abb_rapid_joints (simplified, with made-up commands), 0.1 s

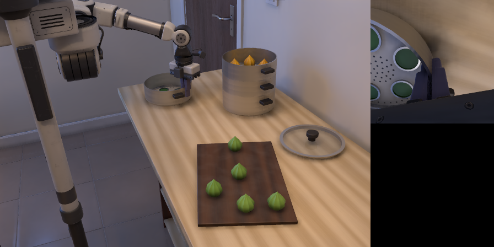R joints -81 101 104 116 87 73 -58, 638 187 38, 0 0 -100, 42 -91 0, 3. Torso joints 667. Base. Camera 94 -1033 644, 35 80 -48, 90 -43 -6
MoveAbsJ [-81.0,100.6,104.1,116.0,86.5,72.7,-57.9], v10, fine, tool0;
g_MoveTo 3.0;
Set_torso [667.3];
Set_base [0.0,0.0,0.0];

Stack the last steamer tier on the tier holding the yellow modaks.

MoveAbsJ [-81.3,100.9,103.4,116.1,85.7,72.9,-57.8], v30, fine, tool0;
g_MoveTo 0.0;
Set_base [-0.2,0.0,0.0];
